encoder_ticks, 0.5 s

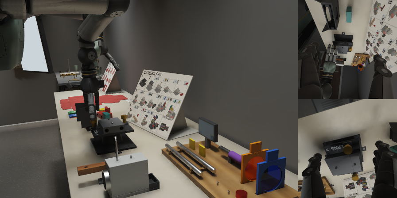R joints 93 -10 -109 100 -70 0 118, 352 117 126, -1 0 -100, 16 99 0, 126, tips 0 -74 145, 23 74 147, 0 73 147, -23 73 147. L joints -37 108 31 109 -62 35 -54, 452 355 278, -1 -48 -88, 100 0 -1, 126, tips 0 76 145, 23 -74 147, 0 -74 147, -23 -74 147. Torso joints 879. Base. Camera 207 -990 406, 33 92 -21, 94 -35 -5
3103,1938,811,3181,1250,2045,3387,126,0,-74,145,23,74,147,0,73,147,-23,73,147,1627,3272,2403,3285,1339,2446,1438,126,0,76,145,23,-74,147,0,-74,147,-23,-74,147,879,0,0,2048

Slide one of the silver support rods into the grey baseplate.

3184,2073,748,3277,1316,2056,3041,96,0,-58,145,23,54,147,0,53,147,-23,53,147,1630,3272,2404,3286,1336,2448,1440,126,0,76,145,23,-74,147,0,-74,147,-23,-74,147,877,0,0,2048
